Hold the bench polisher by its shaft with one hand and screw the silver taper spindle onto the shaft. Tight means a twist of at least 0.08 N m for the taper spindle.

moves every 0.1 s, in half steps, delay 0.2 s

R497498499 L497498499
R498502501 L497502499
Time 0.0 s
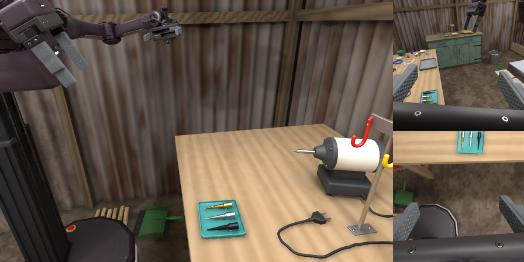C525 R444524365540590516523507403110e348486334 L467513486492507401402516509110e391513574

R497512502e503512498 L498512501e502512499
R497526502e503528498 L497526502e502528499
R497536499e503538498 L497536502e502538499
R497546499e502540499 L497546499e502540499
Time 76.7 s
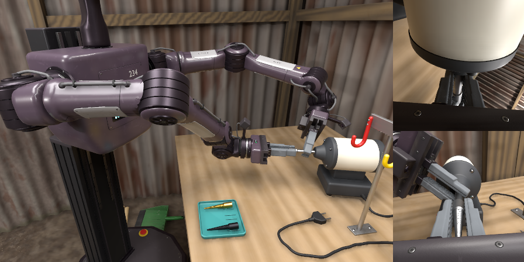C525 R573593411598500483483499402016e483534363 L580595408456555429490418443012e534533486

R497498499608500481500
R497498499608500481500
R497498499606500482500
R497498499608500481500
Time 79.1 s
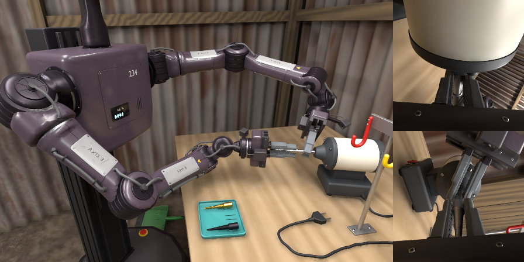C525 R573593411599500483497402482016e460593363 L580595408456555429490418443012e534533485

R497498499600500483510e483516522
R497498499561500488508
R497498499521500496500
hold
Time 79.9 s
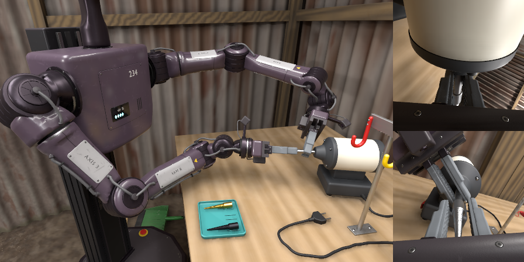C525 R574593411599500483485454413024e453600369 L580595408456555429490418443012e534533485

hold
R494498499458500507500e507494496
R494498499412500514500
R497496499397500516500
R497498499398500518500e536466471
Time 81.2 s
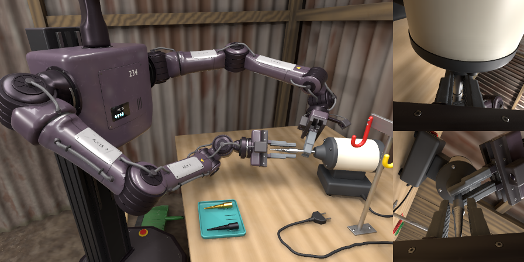C525 R573594411599500483511425566024e467583357 L580595408456555429490418443012e534533485

R496498500398500518500
R497496499398500518500e530438496
R497498499398500518500
R497498499398500518500
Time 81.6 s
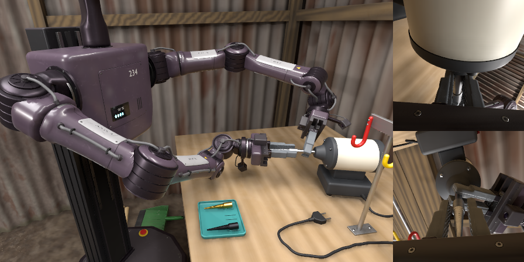C525 R573594411599500483517496598024e474571355 L580595408456555429490418443012e534533486

R496498500398502518500
R496496500398500518500e515444502
R497498499398500518500
R497498499398500518500
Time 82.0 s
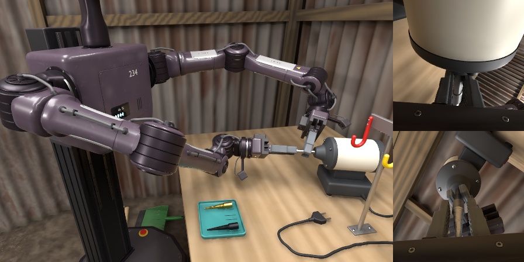C525 R573593412599500483513568572024e479557355 L580595408456555429490418443012e534533486

R496498500399500519500
R497498499399502519500
R497498499400502517500
R497498499406500515500
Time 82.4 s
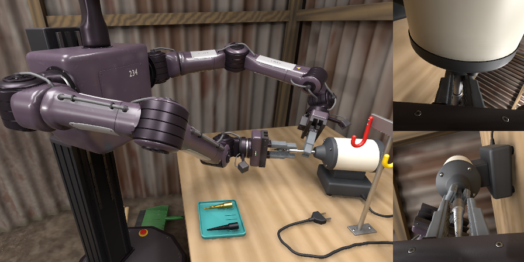C525 R573593411599500483500600502024e481546355 L580595408456555429490418443012e534533485

R497498499441500511500
hold
hold
R496498498503500501477
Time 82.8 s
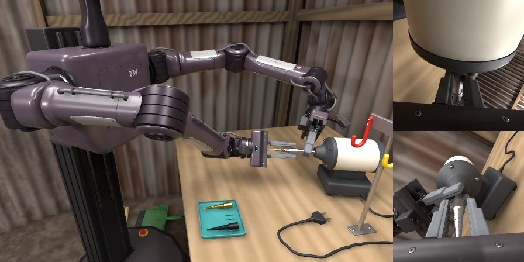C525 R573593411598500483491585449024e482540358 L580595408456555429490418443012e534533485

hold
hold
hold
hold
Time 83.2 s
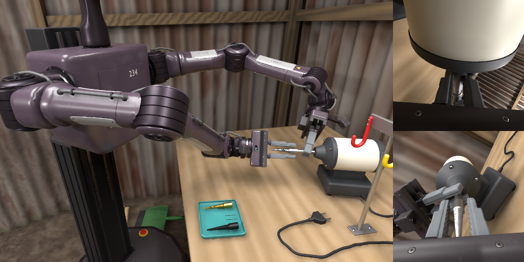C525 R573593411598500483491586450023e482540357 L580595408456555429490418443012e534533485

hold
R497498499506500499500
R497498499542500493500
R497498499580500486500
R497498499597500483500
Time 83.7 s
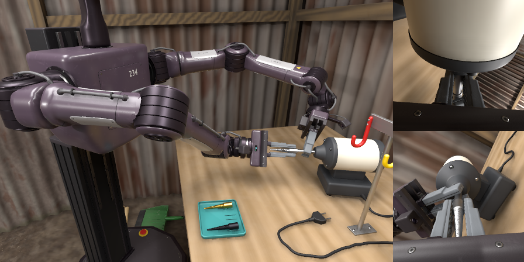C525 R573593411598500483491587451015e482541357 L580595408456555429490418443012e534533485

R497498499599500482500
R497498499600500483500
R497498499600500483500
R497498499600500483500
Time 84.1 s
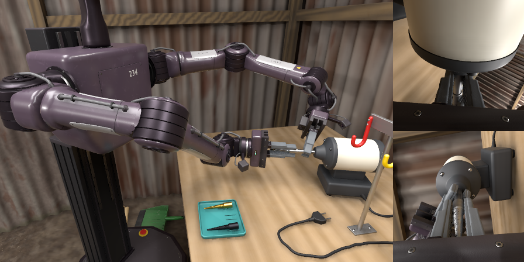C525 R573593411599500483503599516015e481547355 L580595408456555429490418443012e534533486

R497498499600500483500e486556497
R497498499600500483500
R497498499602500482500
R497498499600500483500e475568501
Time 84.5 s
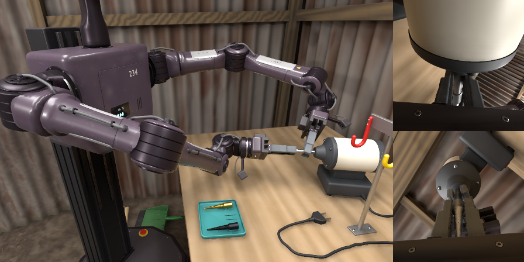C525 R573593411598500483514559579015e479557354 L580595408456555429490418443012e534533486

R497498499600500483500
R497498499599500482500e472562508
R497498499597500483500
R497498499599500482500e469554514
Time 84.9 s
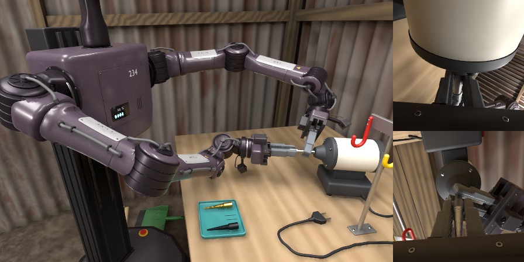C525 R573593411598500483517485597015e474571355 L580595408456555429490418443012e534533485

R497498499593500483500
R497498499558500491500
hold
hold
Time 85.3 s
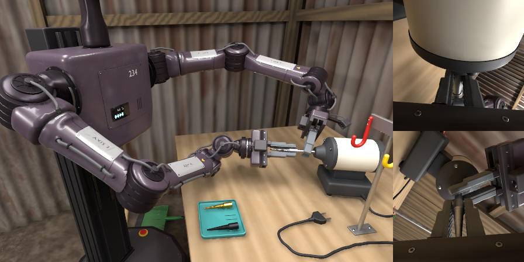C525 R573593411598500483511422562016e467583357 L580595408456555429490418443012e534533485

R497498499547500492500e487518510
R497498499585500485500
R497498499561500488500
R497496499523500495500
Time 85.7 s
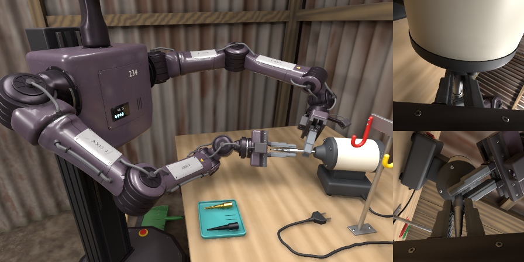C525 R573593411598500483508410543016e465586358 L580595408456555429490418443012e534533485

hold
hold
R497498499544500492500e490514511
R497498499582500485500
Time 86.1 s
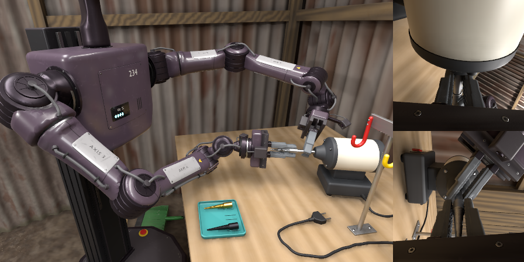C525 R573593411598500483503401516016e462590361 L580595408456555429490418443012e534533485

R497498499561500488500
R497498499523500495500
hold
hold
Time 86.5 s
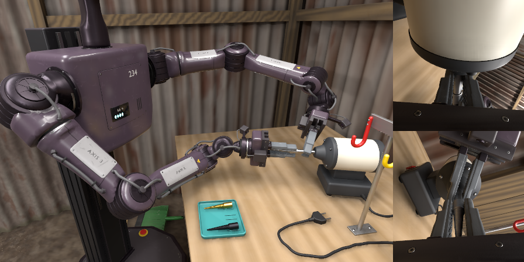C525 R573593411598500483496402478016e459594364 L580595408457555429490419443012e534533485

R497498499500500500525 L496496498500500500528
hold
hold
hold
hold
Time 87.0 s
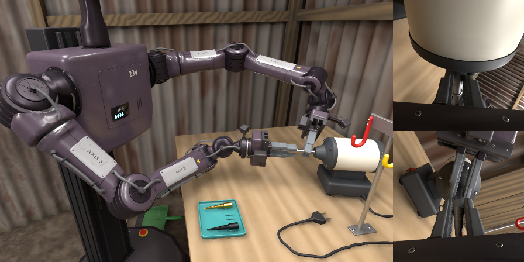C525 R573593411598500482496403476021e458594364 L580595408456555429490419443012e534533485

L496500500
hold
hold
hold
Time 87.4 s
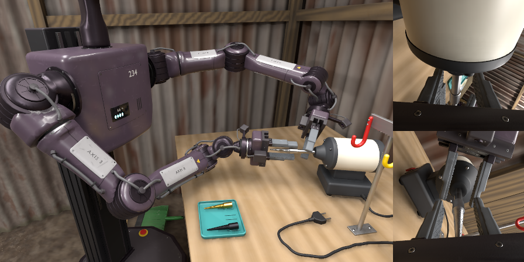C525 R573593411598500482496403476041e458594364 L580595408456555429490418443040e535533485

hold
R473496502e496500490 L505488511
R446496507e488508484 L513478525
R421498513e477516486 L520466540
R404496516 L525460548
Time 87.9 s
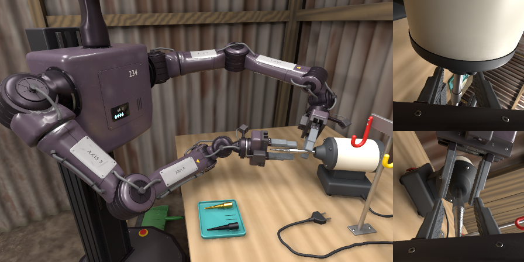C525 R572593412598500483496403476041e458594363 L581594409456555429490418443040e534532485

R398482518500500500500e454534505 L528456553
R406470515e442544519 L527458552
R426464510e446538526 L522466540
R450468507e461526524 L514476527
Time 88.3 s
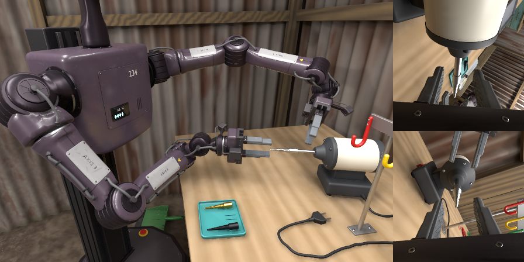C525 R553592415599500483496403476041e451600361 L587586419456555429490418443040e534527484

R475480501e479512515 L506488513
hold
hold
R497498499
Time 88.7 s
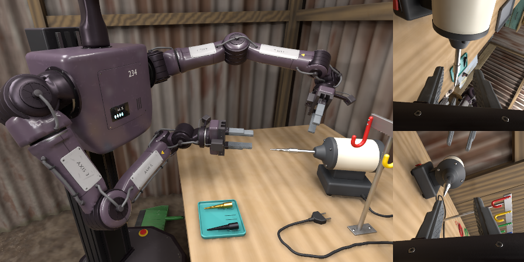C525 R541586417599501483497403476041e442606365 L591581426456555429490418443040e534525482

hold
L496496500
R497498502
hold
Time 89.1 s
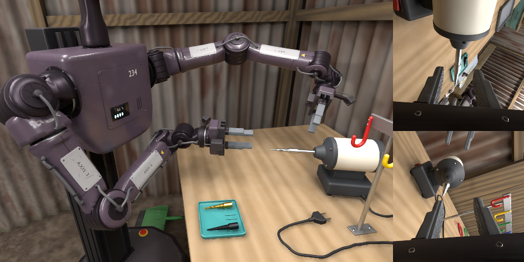C525 R541586417599500483496403476041e442606365 L591581426456555429490418443040e534525482

hold
hold
hold
hold
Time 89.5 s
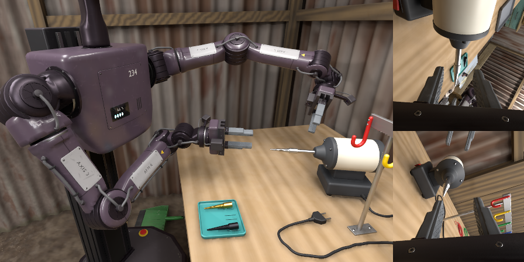C525 R541586417599500483496403476041e442606366 L591581426456555429490418443040e534525482

hold
hold
hold
hold
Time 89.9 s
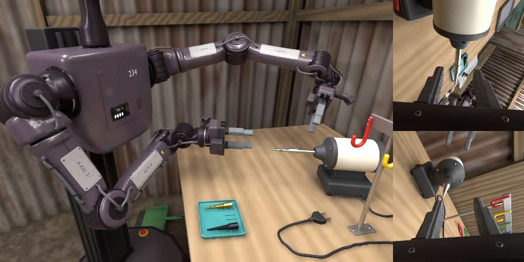C525 R541586417599500483496403476041e442606366 L591581426456555429490418443040e534525482

hold
hold
hold
hold
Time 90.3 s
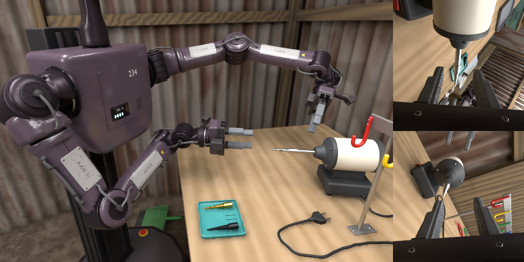C525 R541586417599500483496403476041e442606366 L591581426456555429490418443040e534525482

done
